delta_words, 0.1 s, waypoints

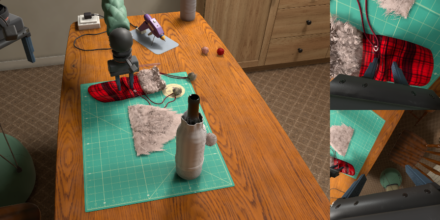R -377 489 691, 0 100 0, -55 0 -84, 110. L -156 844 1077, 0 100 0, -95 0 -32, 40. Camera 861, 0 67 74, 100 0 0

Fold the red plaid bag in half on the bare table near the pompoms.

R left 1 up 1 tipaway 0 L down 2 near 2 tipaway 0 close 10
